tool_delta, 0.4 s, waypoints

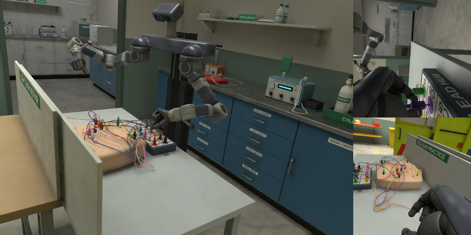R -518 334 1646, 50 85 -18, 0 -21 -98, 11, tips 14 29 124, 15 66 125, 6 43 74, -10 41 66, -21 39 60. L -73 516 1322, -74 67 -4, 21 18 -96, 2, tips 16 -35 125, 16 -58 126, 7 -45 63, -10 -43 56, -22 -42 51. Base. Camera 590, 3 33 94, 100 -10 0

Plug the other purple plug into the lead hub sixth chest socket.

R500500500500500500499t500500500i499500500m500500500r500500499l500500500 L504502504501500499498t504477490i503522490r500500500l501500500 B500500500
